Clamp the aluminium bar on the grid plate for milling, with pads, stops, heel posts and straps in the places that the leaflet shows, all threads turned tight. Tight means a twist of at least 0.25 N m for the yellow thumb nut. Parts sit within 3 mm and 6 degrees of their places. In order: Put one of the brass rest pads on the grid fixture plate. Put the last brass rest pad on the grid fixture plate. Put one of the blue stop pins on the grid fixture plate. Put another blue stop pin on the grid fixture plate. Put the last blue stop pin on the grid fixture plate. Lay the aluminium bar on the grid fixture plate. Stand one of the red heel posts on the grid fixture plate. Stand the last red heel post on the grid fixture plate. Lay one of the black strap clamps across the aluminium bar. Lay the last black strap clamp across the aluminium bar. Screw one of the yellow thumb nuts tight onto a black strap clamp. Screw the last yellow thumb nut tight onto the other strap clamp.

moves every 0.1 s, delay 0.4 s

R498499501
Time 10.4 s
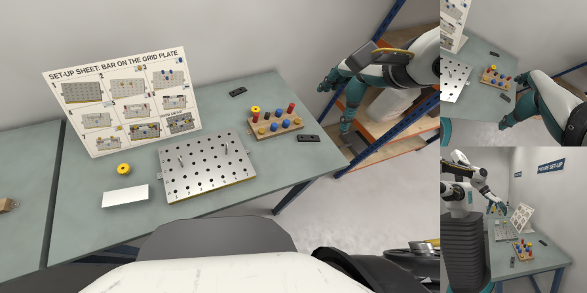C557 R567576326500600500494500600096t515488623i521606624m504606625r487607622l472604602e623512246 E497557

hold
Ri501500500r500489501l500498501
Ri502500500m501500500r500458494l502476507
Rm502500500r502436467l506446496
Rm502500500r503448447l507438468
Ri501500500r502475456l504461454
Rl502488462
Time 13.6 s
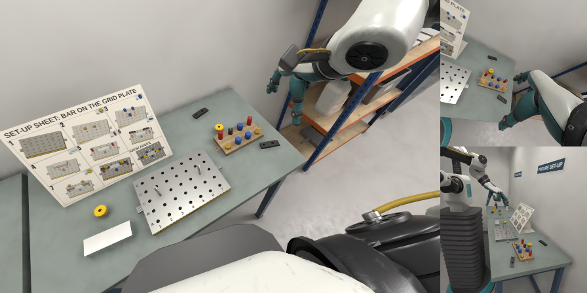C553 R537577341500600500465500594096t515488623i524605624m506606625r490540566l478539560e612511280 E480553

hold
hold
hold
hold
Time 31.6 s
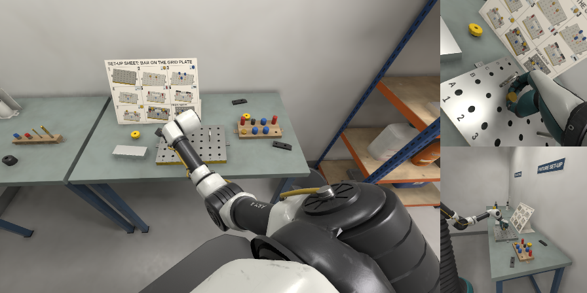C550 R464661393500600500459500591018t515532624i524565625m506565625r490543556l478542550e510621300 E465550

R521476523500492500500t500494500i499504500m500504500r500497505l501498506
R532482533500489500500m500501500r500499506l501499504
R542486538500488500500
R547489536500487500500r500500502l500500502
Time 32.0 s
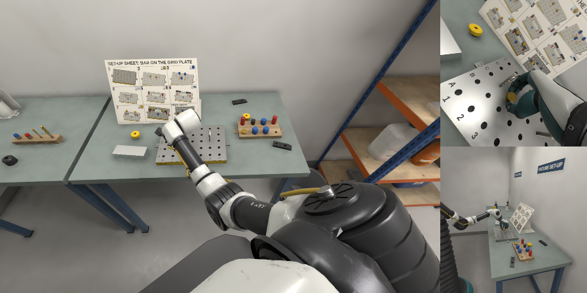C550 R464660393500600500459500591027t515527624i524569625m506569625r490543556l478542551e510620301 E465550

R552491530500487500500r500500502
R554492522500487500500r500500502
R558494513500487500500r500500502l500500502
R560494506500486500500r500500502
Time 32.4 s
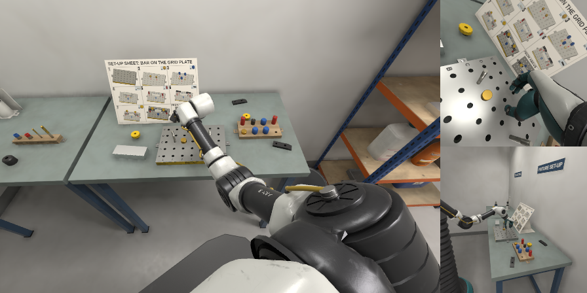C550 R476653405500600500447500585037t515521624i523573625m506573625r490541562l478540556e519616312 E465550

R559496498500486500500
R558497492500487500500
R556500485500488500500l501499501
R551500482500488501500
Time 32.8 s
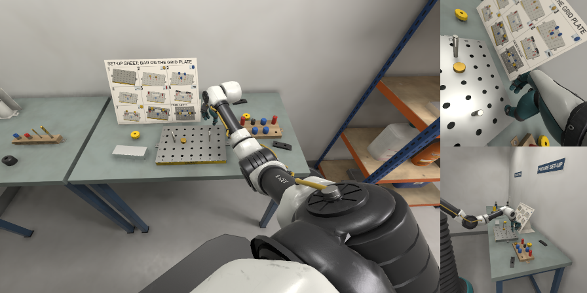C550 R497650415501600500433501574037t515521624i523573625m506573625r490541565l478540558e535610322 E465550

R540502483500491501500
R529503488500494500500
R515505492
R504505497
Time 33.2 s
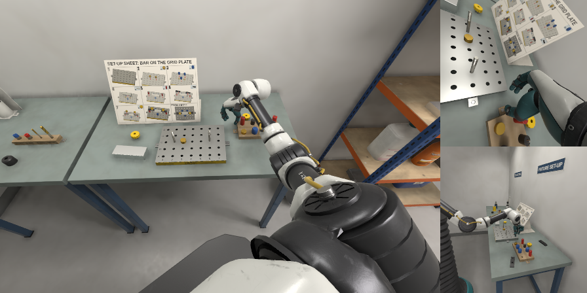C550 R517650414501600500422501562037t515521624i523573625m506573625r490541566l478540559e556607322 E465550

R499504498
hold
R500499499500500500500
hold
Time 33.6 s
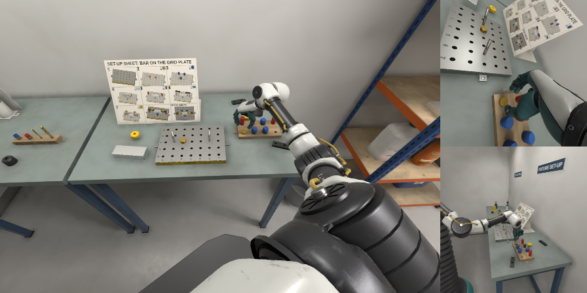C550 R532652409501600501415500552037t515521624i523573625m506573625r490541566l479539560e569604320 E465550

hold
hold
R501508499
R502517499500500501500
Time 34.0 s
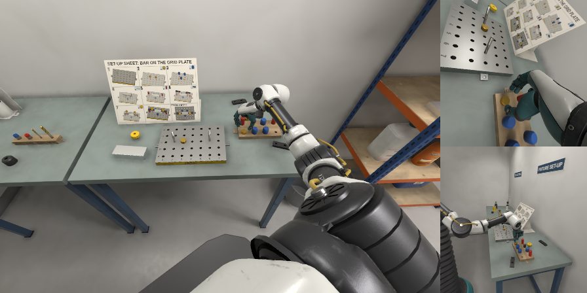C550 R533653409501600500415501552037t515521624i523573625m506573625r490541566l479539560e569605319 E465550

R501522499
R500517499
R499509498
hold
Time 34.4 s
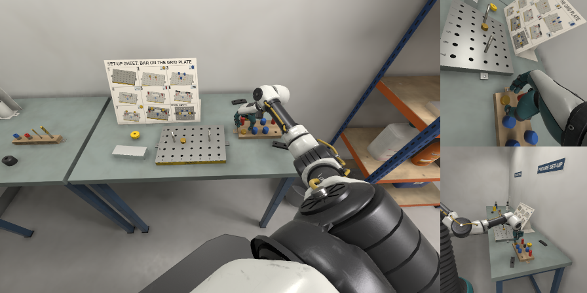C550 R533656409501600500415500552037t515521624i523573625m506573625r490541566l479539560e569605320 E465550

hold
hold
R500498499
Rt500505500i500495500m500495500
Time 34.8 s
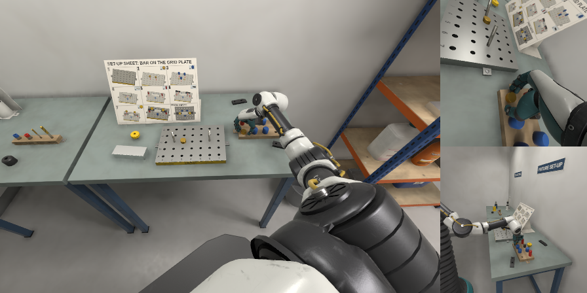C550 R533662409500600500415500552037t515521624i523573625m506573625r490541566l479539560e566607319 E465550

Rt500511500i500489500m500489500
Ri500489500m500488500
Rt500510500i500489500m500490500
Rt500499500i500499500m500500499
Rt501507498i499497499m500498498r500500499l500500499
Rt502515495i499494497m499495497r500500497l500500497
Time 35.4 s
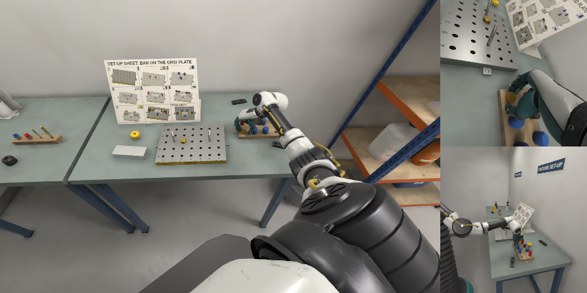C550 R533662409500600500415500552032t515523624i523570625m506570625r490541566l479539560e566607319 E465550

Rt502520494i499491497m499492497l501500497
R499496498t502518494r500500497
R498484498t502519494i498489497m500491497r500500497l501501497
R495469497
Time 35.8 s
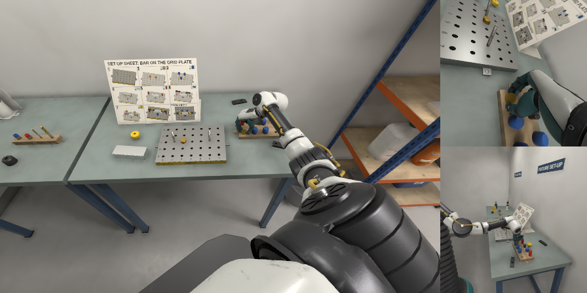C550 R533662409500600500415500552021t515528625i524564626m507564625r490541566l479539559e566607319 E465550

R481458494500502500500r500500497
R465455488500504500500r500500497l500500498
R451456485500505500500
R444458483500506500500r500501497l500500498
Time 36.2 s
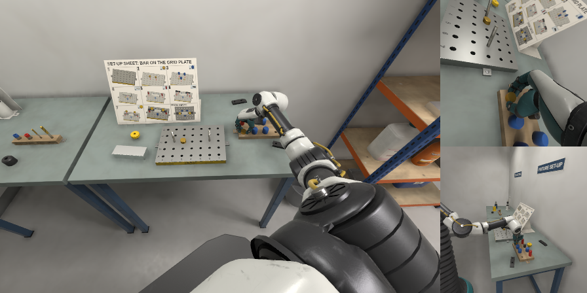C550 R533661409500600500415500552018t515531624i524564626m506563625r490540562l479539556e567606319 E465550

R439465482500506500500
R437473481500506500500
R436489481500505500500r499501499l500501499
R439507482500505499500
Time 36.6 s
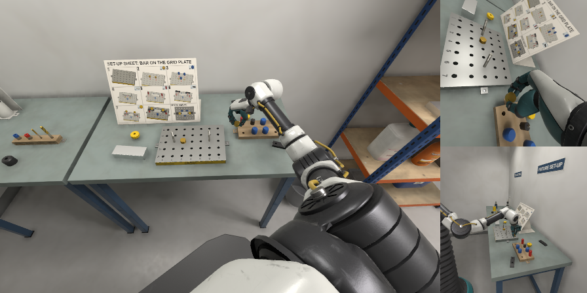C550 R521644405500600500417500556018t515530624i524564626m506562625r490540559l479540553e567607318 E465550

R453528485499505499500
R470540489500505500500i498489496r500501499l500501499
R487540494
R496531497501502500500
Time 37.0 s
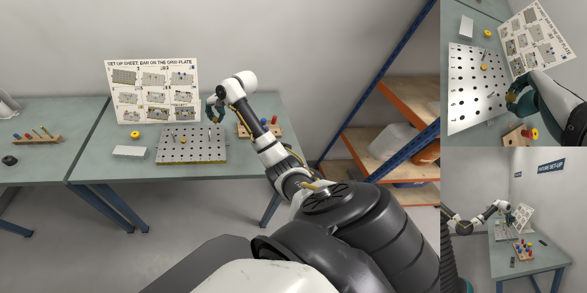C550 R497634399500600500422500563017t515530624i524564626m506562625r490541557l479540552e547615317 E465550

R499519499
R499511499
R499504498500500500500
hold
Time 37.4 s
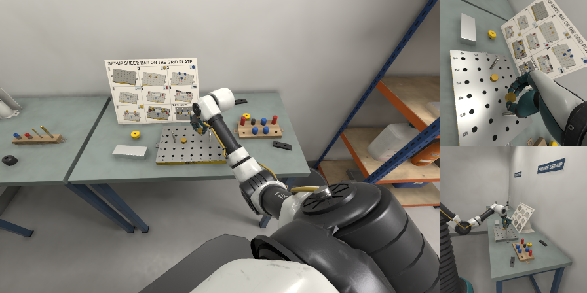C550 R484648394500600500426500567017t515530624i524563625m506562625r490542556l478542551e533621309 E465550

hold
hold
hold
hold
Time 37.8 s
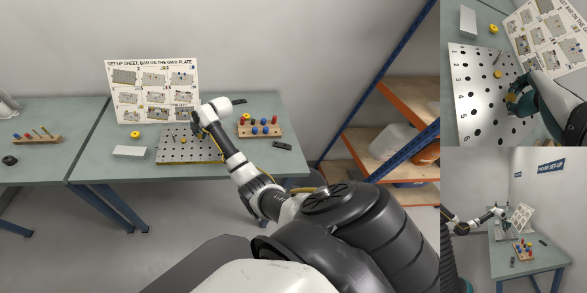C550 R483654394501600500427501568017t515530624i524563625m506562625r490543556l478542551e532622308 E465550

R500498499
R500500499
R501502499
R501504499
R501504499
R500504499
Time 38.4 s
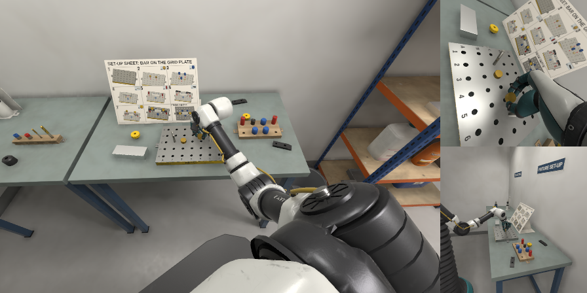C550 R484654394500600500427501568017t515530624i524563625m506562625r490543556l478542551e532622308 E465550

R499504499501500501500
R499504498
R500503498
R500503498
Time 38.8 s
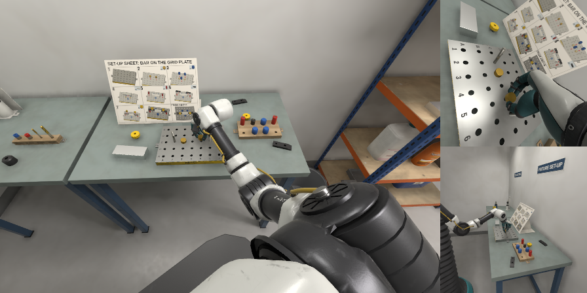C550 R484657395500600500427501568017t515530624i524563625m506562625r490543556l478542551e533622307 E465550

R500504499
R500504499
R500504499
hold
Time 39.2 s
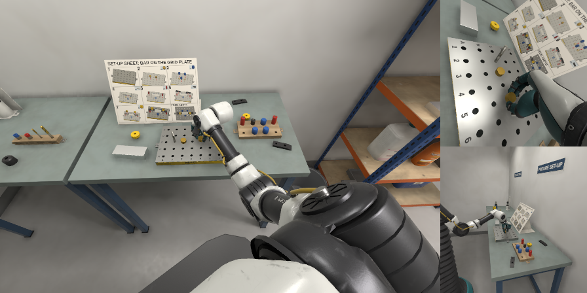C550 R484659394500600500427499568017t515530624i524563625m506562625r490543556l478542551e533623307 E465550

hold
hold
Rt502510498i499494499m500496499
R500498498t499500500i500499500m500499500
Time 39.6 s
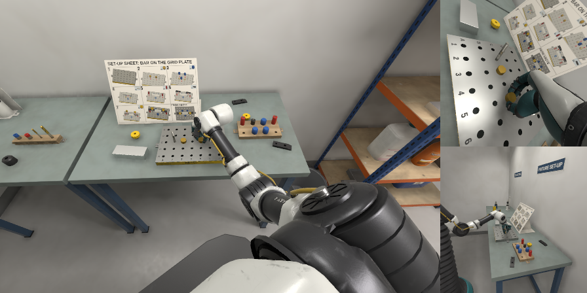C550 R484661395499600501427499568017t515530624i524563625m506562625r490543556l478542551e533623306 E465550

Rt500498500i500502500m500502500
R500496498t500496500i500504500m500504500
R500485499t500491500i500510500m500511500r500499502l500499501
R500470499t500491500i499510500m500512500r500497503l501498505
R504454500500500500500t500494500i499506500m500507500r500498506l500499504
R512448502r500499504l501498504
R528452506i500499500l500499504
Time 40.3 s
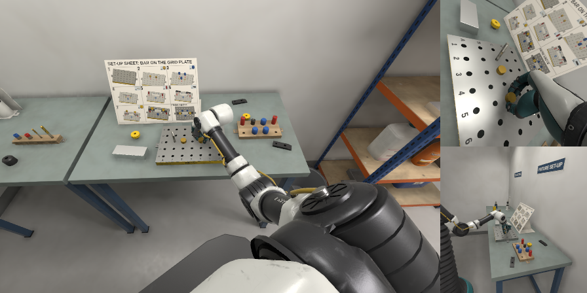C550 R484661394500600500427499568022t515528624i524566626m506564625r490543556l478542551e533623306 E465550

R543465509r500500502l501499504
R555483511r500500502
R559494513r500500502
R559503512r500500502l500500501
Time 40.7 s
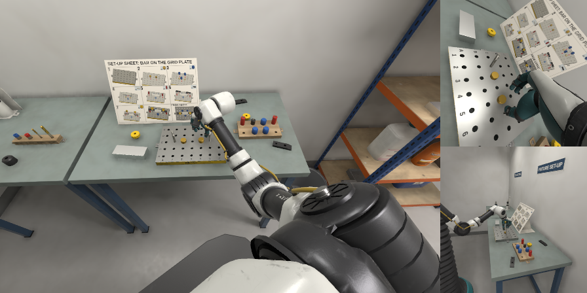C550 R486646395500600501427499568040t515520624i523574626m506575625r490540561l478540555e535621310 E465550

R558508512r500500502
R557513512r500500502
R557516512500500499500
R554517511
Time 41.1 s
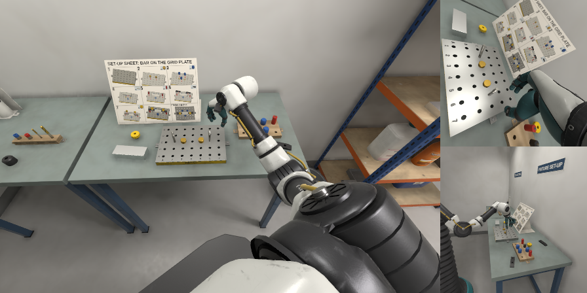C550 R505638400500600500427500568040t515519624i524574626m506574625r490540563l479539559e555615315 E465550

R549518511
R539517508
R527514505
R515510502
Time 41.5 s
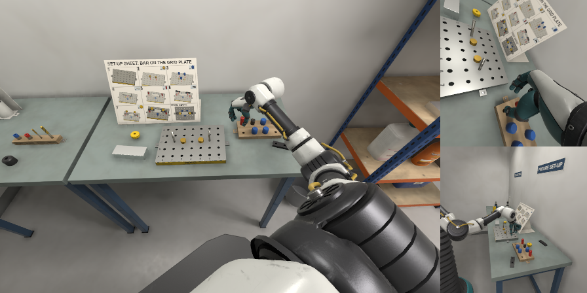C550 R528643405500600500427500568040t515519624i524574626m506574625r490540566l479539559e575605316 E465550

R504507500500500500500
R499503499
hold
R499499499
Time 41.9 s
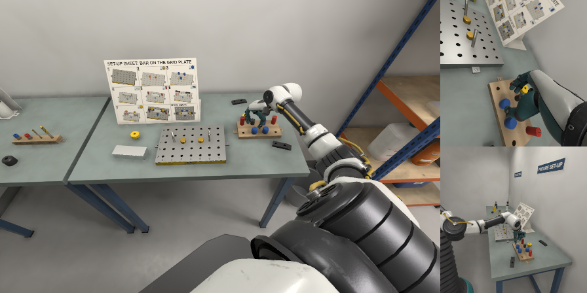C550 R544650409500600500427500568040t515519624i524574626m506574625r490540566l479539559e581600316 E465550

hold
hold
hold
R500508499
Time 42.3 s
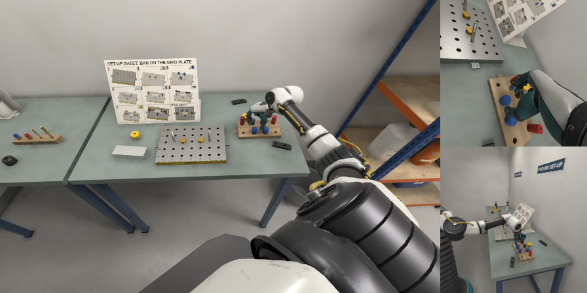C550 R546652409500600500427500568040t515519624i524574626m506574625r490540566l479539559e581601316 E465550

R500517499500501500500
R500521499
R499516499
R499509499
hold
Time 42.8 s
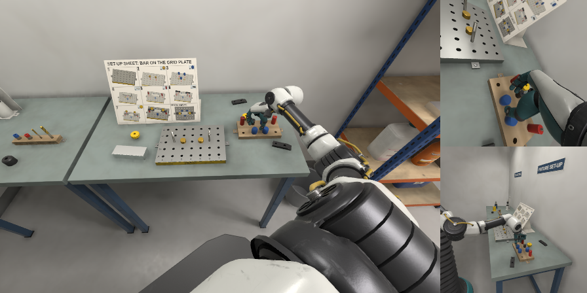C550 R546653409500600500427500568040t515519624i524574626m506574625r490540566l479539559e580601316 E465550

hold
hold
Rt500512500i500487500m500488500
hold
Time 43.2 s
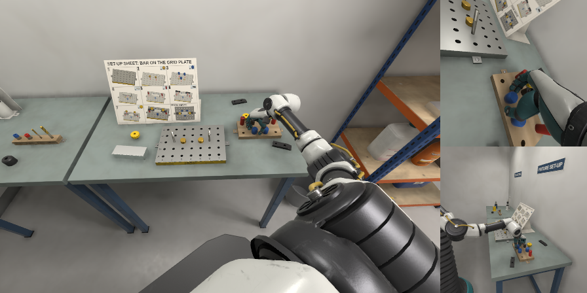C550 R546661409500600500427500569040t515519624i524574626m506574625r490540566l479539559e576604315 E465550

Rt500512500i500488500m500488500
Rt501500499i500497499m500499499
Rt501508498i499495498m500497498r500500499l500500499
Rt502516495i498492497m500494497r500500497l501500498
Rt502522493i498489496m500491496l501501497
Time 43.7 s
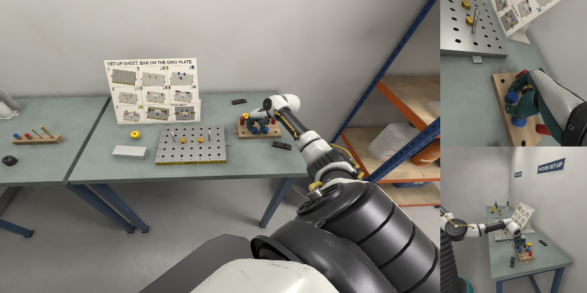C550 R546661409500600500427500569024t514527625i524565626m506566626r490540566l479539559e576604315 E465550

Rt502515496i499492498m500494498r500500497
R499490498t502513497r500500497l501500497
R497477498r500500497l500500498
R484469498500498500500r500500497l500500498
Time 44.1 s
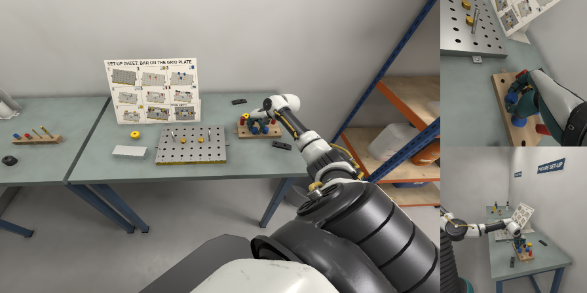C550 R546661409500600500427500569022t515527624i524564626m506564625r490540565l479539559e576604315 E465550

R463470497500497500500r500500497l500500498
R443476495500496500500
R433482494500495500500t502516495i498491497m500493497r500501498l500501498
R429486495500495500500t502518495i498490497
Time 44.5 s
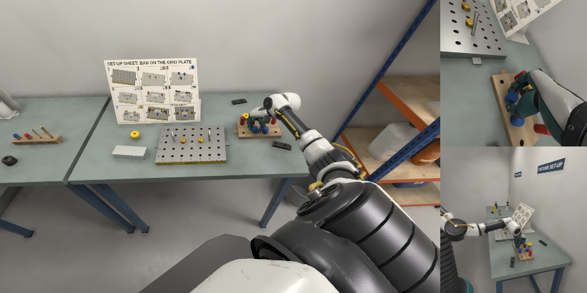C550 R546658409500600500427500569021t515528624i525563626m506564625r490540561l479539555e578603315 E465550

R430488495500495500500t502520494m499491497
R430491495500495500500i498489497r499501499l500501499
R430493494501495500500t501513497i498492498m500494498
R429495493501495500500l500501499
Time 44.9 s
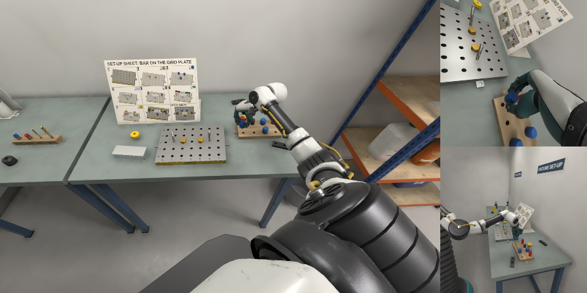C550 R527649408500600500424500565021t515527624i524563626m506564625r490540558l479540553e568607317 E465550

R430498493500495500500r500501499
R433502494500496500500t502514496
R439506495501496500500t502516495i499491497r500502499
R452510495501497500500t502518495m499493497
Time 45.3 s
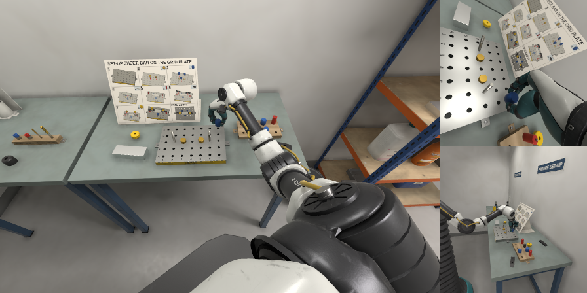C550 R499646406500600500419500559021t515528624i524563626m506564625r490541557l478541552e544613319 E465550

R467512496501498500500t502520494i498489496m499492496
R481513497
R493509498500499501500m500492497
R498505498t503517495i498491497m500494498
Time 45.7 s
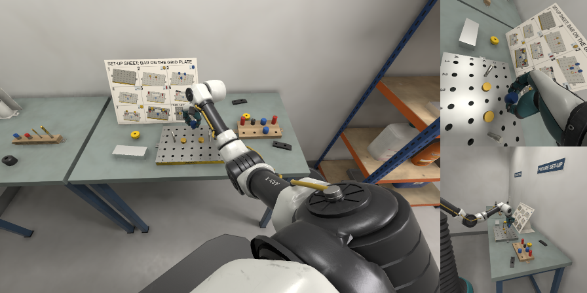C550 R473647404500600500416500554021t515527624i524563626m507564625r490542556l478542551e521610319 E465550

R501501499t502514497i499493498m500495499
Rm500495498
hold
Rt502514496
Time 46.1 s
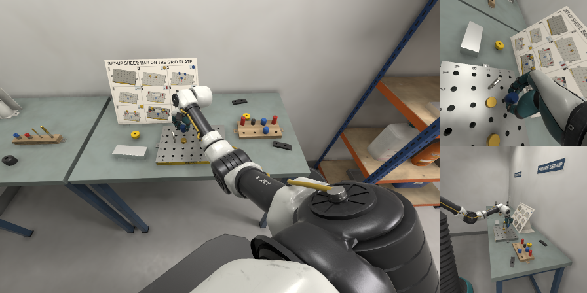C550 R463652403500600500415500552021t514528624i524563626m506564625r490543556l478542551e514608319 E465550

hold
hold
hold
hold
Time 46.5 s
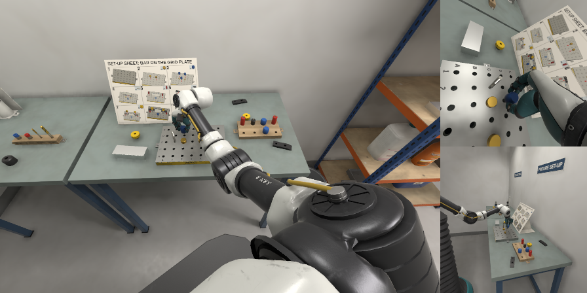C550 R463653403500600500415500552021t514528624i524563626m506564625r490543556l478542551e514608319 E465550

hold
R500498498
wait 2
R500499498
R500502498501500499500
R499504498
R499504498
R500503499
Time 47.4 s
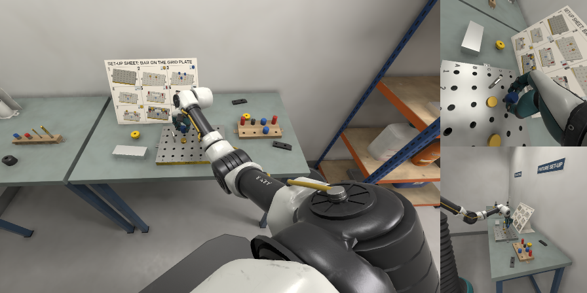C550 R463653403499600500415500552021t514528624i524563626m506565625r490543556l478542551e514608319 E465550

R500504499
R500505499
R500504498
R500504498
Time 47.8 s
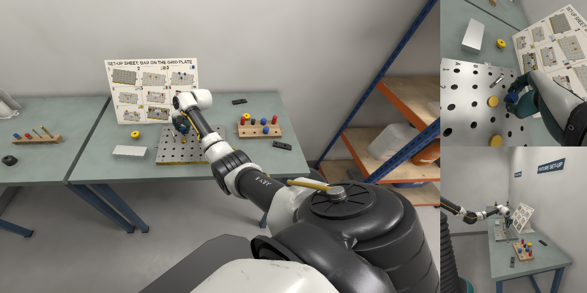C550 R463655403500600500415500552021t514528624i524563626m506565625r490543556l478542551e514609318 E465550

R500504498
R500504499
R500504499
R500502499
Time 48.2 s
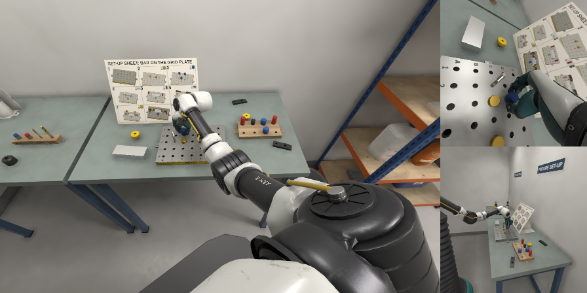C550 R463657403500600500415500552021t515528624i524563626m506565625r490543556l478542551e514609318 E465550

R500500498
Rt503514496i498491497m500494498
hold
hold
